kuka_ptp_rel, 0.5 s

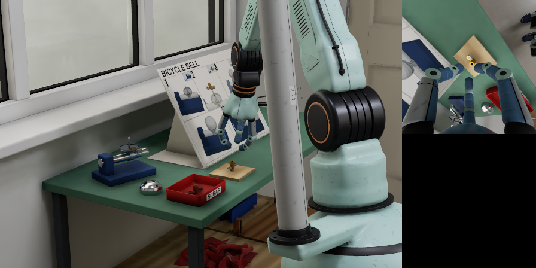R joints 16 15 122 8 18 -150, 428 -127 89, 26 -7 -96, -58 79 -21, 25, tips 0 -20 147, 18 10 146, -18 10 147. Torso joints 231. Camera -856 997 612, 76 -59 -28, -62 -79 -1

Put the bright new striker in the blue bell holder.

PTP_REL {A1 -0.97, A2 7.94, A3 -10.90, A4 -3.46, A5 14.35, A6 -7.82}
GRIP(25.3)
